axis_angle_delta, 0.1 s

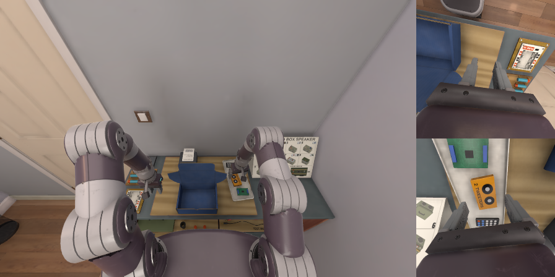R 492 -179 76, 8 2 -100, -21 98 0, 82. L 345 267 172, -2 0 -100, 1 100 0, 36. Base. Camera 25 1 856, 72 0 -70, 0 -100 0

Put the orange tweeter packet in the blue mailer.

right position: -0.2 -0.1 -2.1; rotation: 0.00 0.99 -0.14 0.1; gripper: 8.1
left position: 0.0 0.0 0.0
base: 0.0 0.0 0.0
